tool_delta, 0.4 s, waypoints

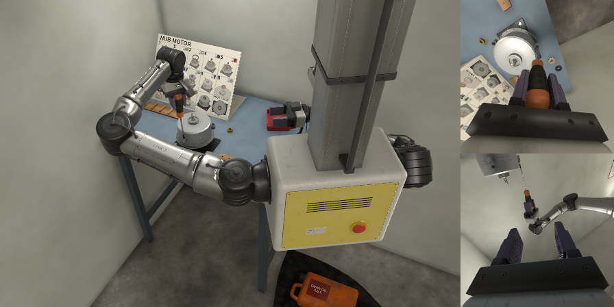R 122 914 1132, -99 0 -10, 10 0 -99, 56. L -222 851 1154, 0 100 0, -89 0 -45, 29. Base. Camera 1922, -3 69 72, 100 4 0

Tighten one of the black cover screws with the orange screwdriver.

R500500500500500500500 L500502500500500405494 B500500500
